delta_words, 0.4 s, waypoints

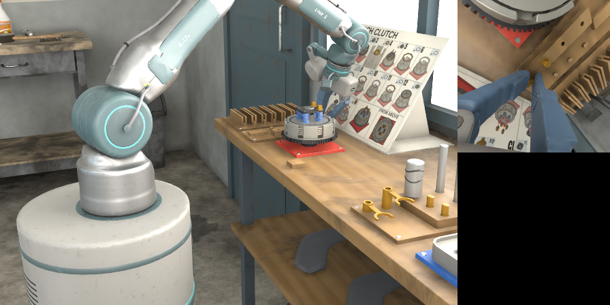R 235 412 1512, -24 94 25, -70 -35 63, 9. Base. Camera 437, -1 31 95, 100 3 0

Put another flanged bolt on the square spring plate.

R up 3 ccw 1 close 9 B500499500
